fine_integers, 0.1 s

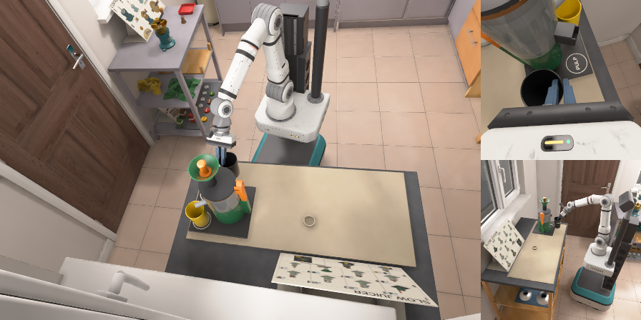R 566 -70 159, 58 7 -81, 5 -100 -5, 9. Camera 1062 407 1153, -44 -34 -83, -39 91 -16
56636,-7019,15879,-29337,-507,-9385,903

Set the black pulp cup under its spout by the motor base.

58486,-12378,15407,-29572,770,-9499,36
